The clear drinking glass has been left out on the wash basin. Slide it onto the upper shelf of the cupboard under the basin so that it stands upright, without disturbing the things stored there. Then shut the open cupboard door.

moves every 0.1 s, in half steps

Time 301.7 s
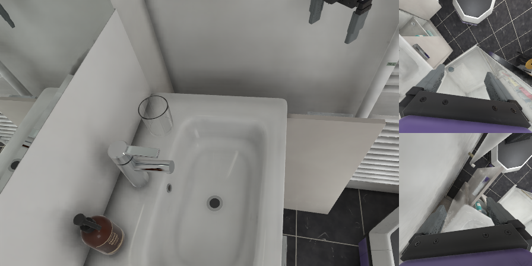C554 R565608392500600500556500417094e595551313 L581585227500600500556500417094e663547228

hold
R489502496499502504500
R471508490498506508500
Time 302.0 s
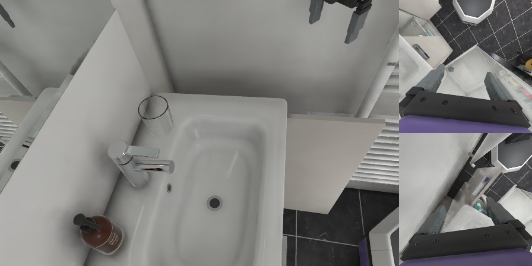C554 R565608392500600500556500417094e595551313 L581585227500600500556500417094e663547228

R441514479497512516500
R411522469495518525500e495506493
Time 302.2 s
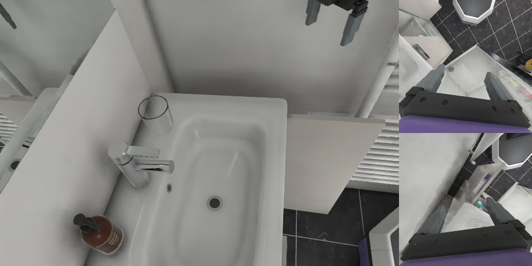C554 R562609391497600499554501416094e595551313 L581585228500600500556500417094e663547228

R384528459493524533500e494510491
R369532454492526539500e490514488
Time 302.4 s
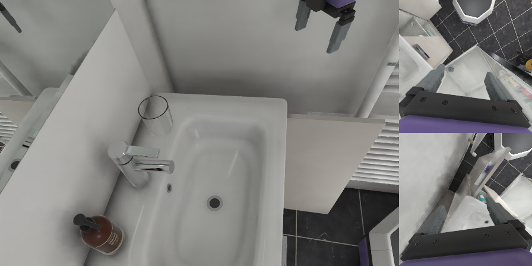C554 R554611388489599498549504413094e594552312 L581585228500600500556500417094e663547228

R361532452489528541500e488516487
R359532452489530543500e486518487
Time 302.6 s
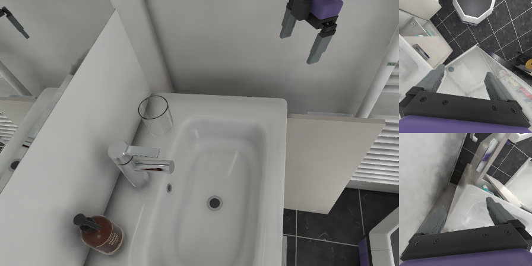C554 R543614384479598497542507409094e593553311 L581585227500600500556500417094e663547228

R357532451489530543500e485522485
R359532452491530543500e483526482
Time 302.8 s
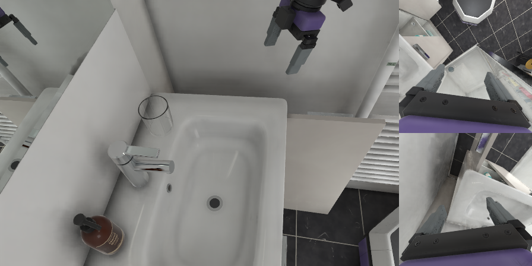C554 R532617381468595497533508406094e592555311 L581585227500600500556500417094e663547228

R359530454490530545500e482528480
R359530454490530545500e478532479
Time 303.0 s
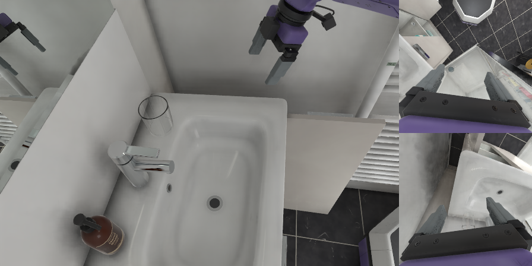C554 R521619377457590497525509404094e591557309 L581585227500600500556500417094e663547228

R361528454490532545500e476538479
R360530456490532545500e474544478
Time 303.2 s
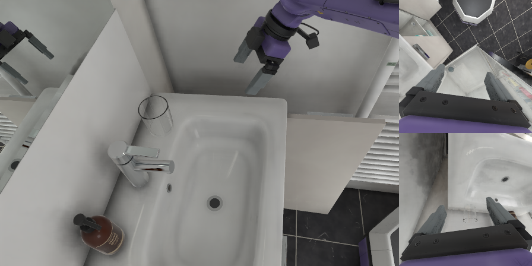C554 R510621373447585499516509402094e589560308 L581585227500600500556500417094e663547228

R360528456490532545500e472550480
R360528456490530545500e469556481
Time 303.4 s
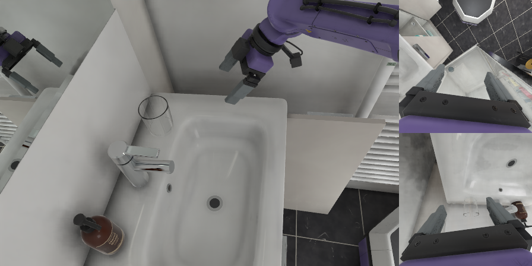C554 R500624370438578502507508401094e586563306 L581585227500600500556500417094e663547228

R362528456491530543500e467560483
R370528458491528541500e466564485
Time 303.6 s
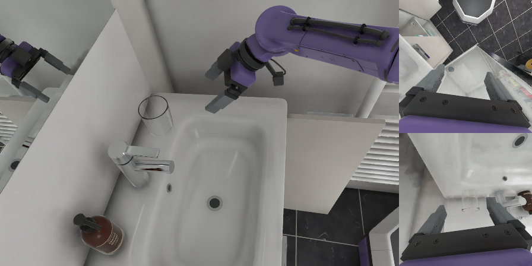C554 R489626367430571505498506400094e584568305 L581585227500600500556500417094e663547228

R389524464493524535500e470560489
R412518471494518527500e475550495
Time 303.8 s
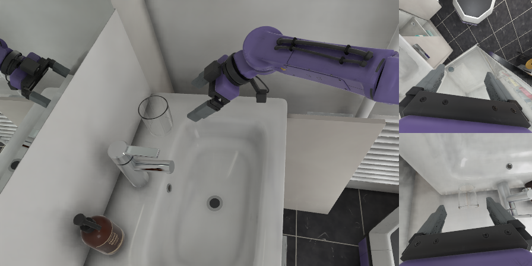C554 R479628364423564509491503400094e581572304 L581585227500600500556500417094e663547228

R443512480496512520500e485536495
R468506489
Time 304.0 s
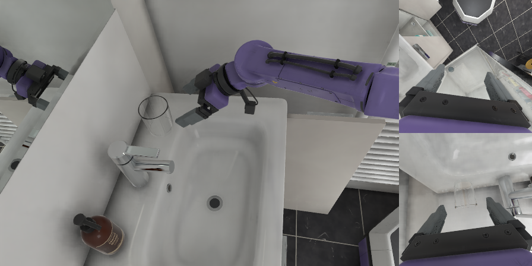C554 R473629362420559511487501401094e580576304 L581585227500600500556500417094e663547228

R487502495499504506500
hold
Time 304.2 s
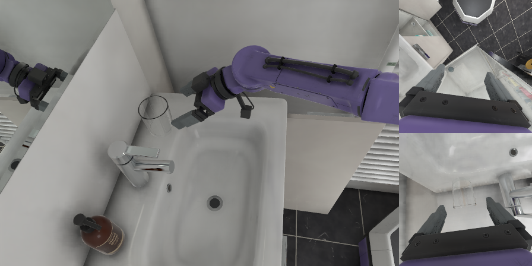C554 R472630361419558512485500401094e579577303 L581585227500600500556500417094e663547228

hold
hold
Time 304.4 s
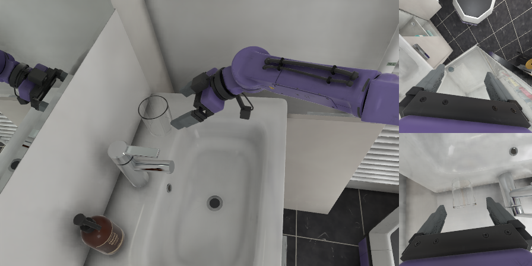C554 R472630361419557512485500401094e579577303 L581585227500600500556500417094e663548228

R498502502
R489510506
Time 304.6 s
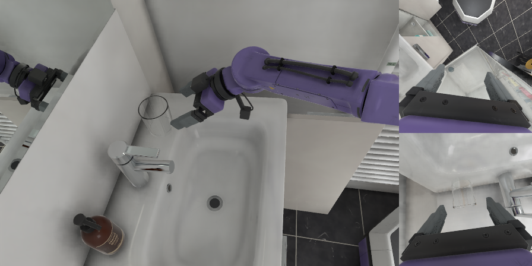C554 R471630361419557512485500401094e579577303 L581585227500600500556500417094e663548228

R475520511
R457536518
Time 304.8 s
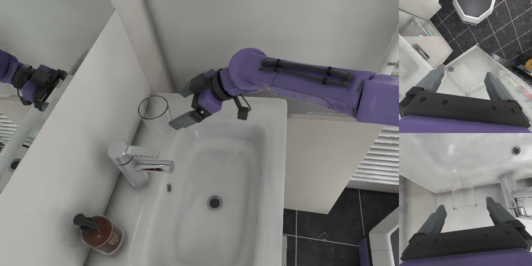C554 R469631362419557512485500401094e578578304 L581585227500600500556500417094e663548228

R442548520
R436552523
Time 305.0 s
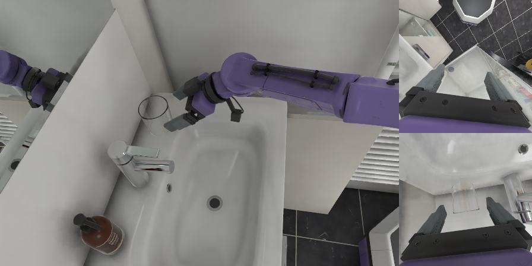C554 R465635364419558512485500401094e575581308 L581585227500600500556500417094e663548228

R432548520
R435540515
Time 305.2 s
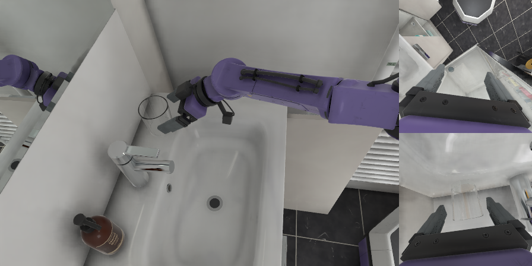C554 R460639365419558512485500401094e572585312 L581585228500600500556500417094e663547228

R438532511
R445526509
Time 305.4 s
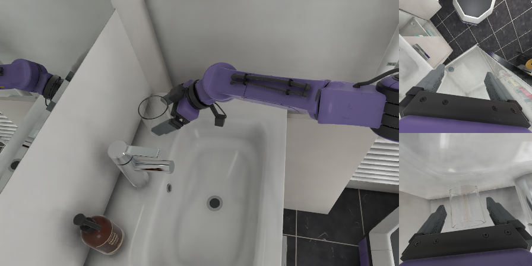C554 R455642366419558512485500401094e570589316 L581585227500600500556500417094e663547228

R455522509
R471514504
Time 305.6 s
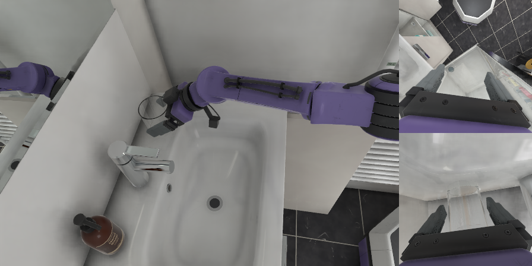C554 R451644367419558512485500401094e568593320 L581585228500600500556500417094e663547228

R483506503
hold
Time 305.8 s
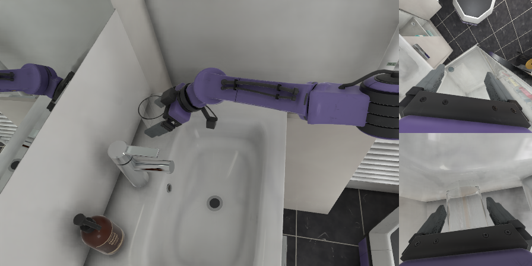C554 R450644367419558512485500401094e567594322 L581585228500600500556500417094e663548228

R498498500502500500461
hold
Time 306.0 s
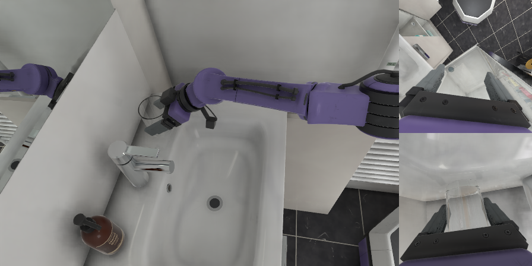C554 R450644367419557513485500401080e567595322 L581585227500600500556500417094e663548228

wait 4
R500500500
Re499480514
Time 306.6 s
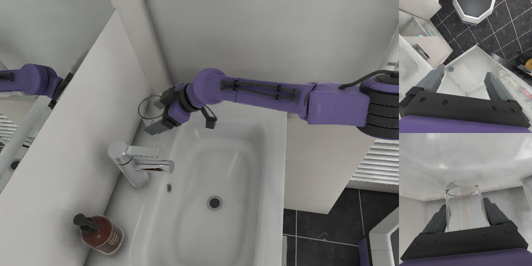C554 R450644367419557513485500401080e567595322 L581585228500600500556500417094e663548228

Re503462525
Re502452537
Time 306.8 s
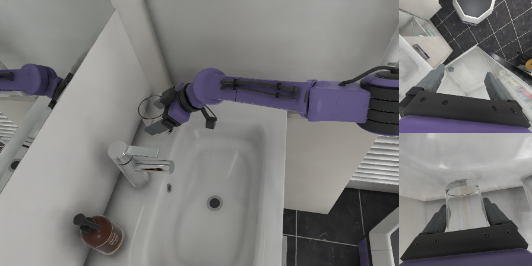C554 R450644367419557513484501401080e567593324 L581585227500600500556500417094e663547228

R500502500e505452544
Re506456546
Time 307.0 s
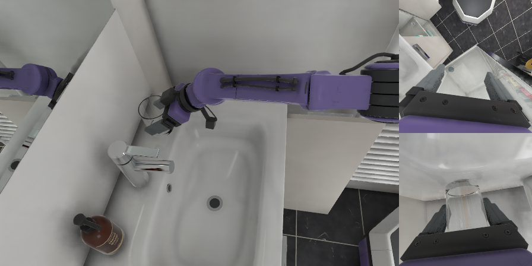C554 R450644367419557513484501401080e568589327 L581585227500600500556500417094e663547228

Re506460548
Re506466548
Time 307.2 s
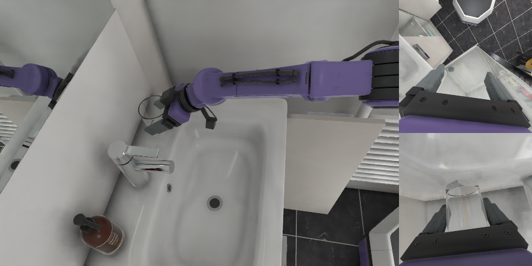C554 R450644367419557513484501401080e568586330 L581585227500600500556500417094e663547228

R500500500e508470547
R504486499e509468537
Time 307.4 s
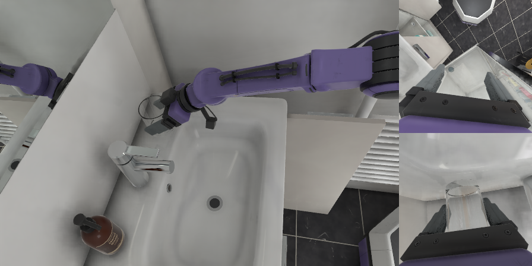C554 R450644367419557513484501401080e569583334 L581585227500600500556500417094e663547228

R509468498
R524450495500502500500
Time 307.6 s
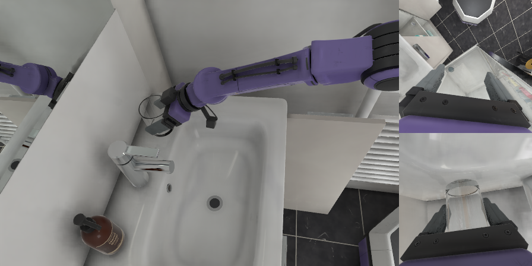C554 R450643367419558513485501401080e569581336 L581585228500600500556500417094e663547228

R543436489500506502500
R575442485500516502500
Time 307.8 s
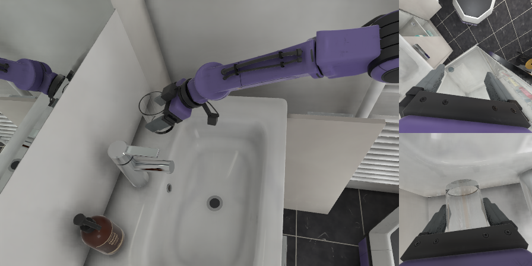C554 R453639367419557514484501401080e572576336 L580585228500600500556500417094e663547228

R604458481500524502500
R627478478498532500500
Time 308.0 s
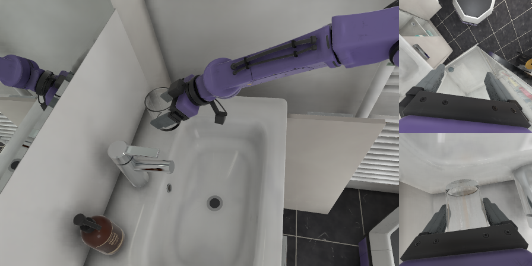C554 R459635365420557518479500402080e576567335 L581585227500600500556500417094e663547228

R643492473498538500500
R651498473500540498500
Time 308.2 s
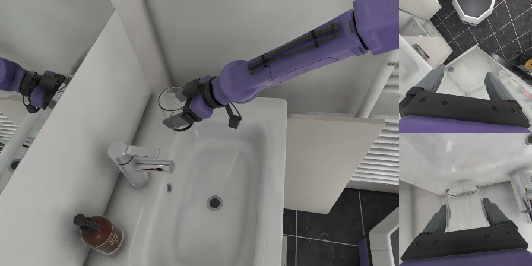C554 R469634363421557525470499405080e582558334 L581585228500600500556500417094e663547228

R653500471500542498500
R655500474500542498500e577442424
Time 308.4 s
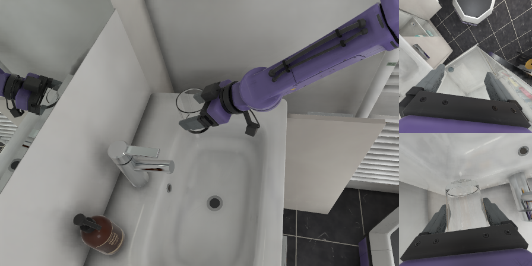C554 R481634361425557533460500408080e588552330 L581585228500600500556500417094e663547228

R654502476500544500500e578452423
R654502476500544500500
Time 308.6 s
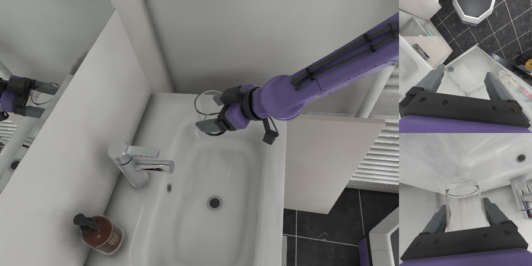C554 R492634358429557540450499413080e594548325 L581585227500600500556500417094e663547228

R654502476500544500500
R654502476500544498500
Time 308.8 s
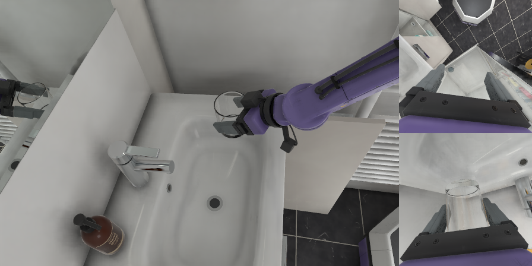C554 R504634356434557548441499419080e601545319 L581585228500600500556500417094e663547228

R657502474500544498500
R657502474500544498500
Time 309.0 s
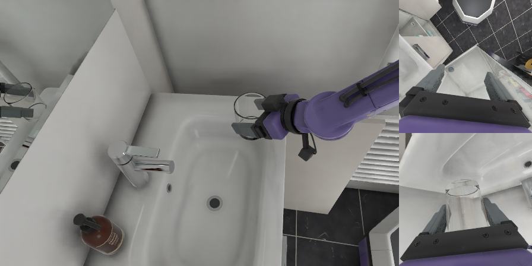C554 R516634354440557555432499426080e607543315 L581585227500600500556500417094e663547228

R657504474500544500500
R655508474500544500500
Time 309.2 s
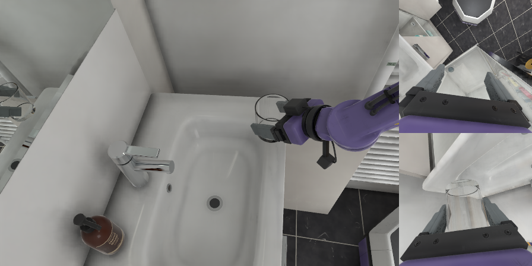C554 R527635352446558561425499434080e613541313 L581585227500600500556500417094e663547228

R649518472500542500500
R630538476500536498500
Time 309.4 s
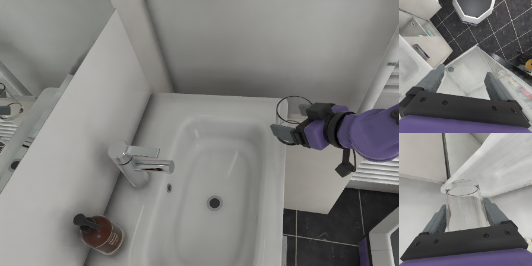C554 R539635350453557567418499443080e619539311 L581585227500600500556500417094e663547228

R602564483500528498500
R568596490e449534461
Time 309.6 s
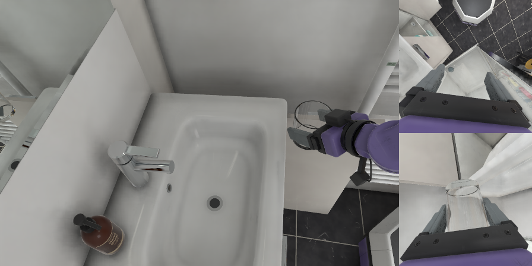C554 R548639348459558571413499450080e620540309 L581585227500600500556500417094e663547228

R536622493500506500500e411554458
R513638495500492500500e395576445
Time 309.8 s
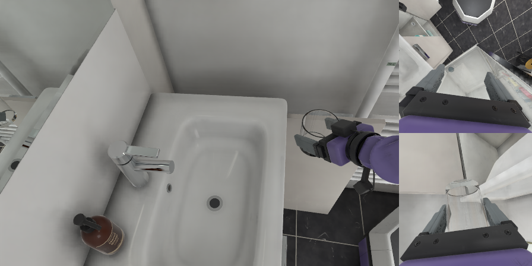C554 R552648347461557572412500453080e614543305 L581585227500600500556500417094e663547228

R500644492500478500500e390590448
R494644489500466500500e399604444
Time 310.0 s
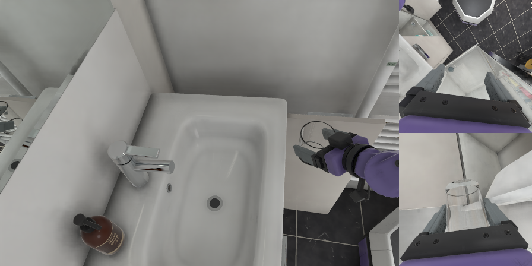C554 R552659347458557571414500449080e606550301 L581585228500600500556500417094e663547228

R493642486500458500500e412618442
R491638484498452500500
